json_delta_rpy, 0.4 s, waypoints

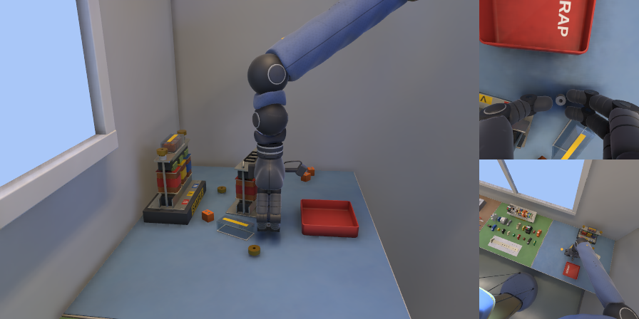R 672 -498 862, 0 0 -100, -12 99 0, 20, tips 0 -22 158, 15 21 160, -15 21 160. Base. Camera 562 317 1322, 20 -92 -34, -98 -21 -1

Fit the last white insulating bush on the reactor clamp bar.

{"arm": {"position": {"x": 0.0, "y": -0.7, "z": -10.2}, "rotation": {"roll": -0.1, "pitch": -0.1, "yaw": 0.1}, "thumb": {"thumb_x": 0.0, "thumb_y": 0.4, "thumb_z": 0.0}, "index": {"index_x": 0.0, "index_y": -0.2, "index_z": 0.1}, "middle": {"middle_x": 0.0, "middle_y": -0.2, "middle_z": 0.1}}, "base": {"forward": -0.1, "left": 0.0, "turn_left": 0.0}}
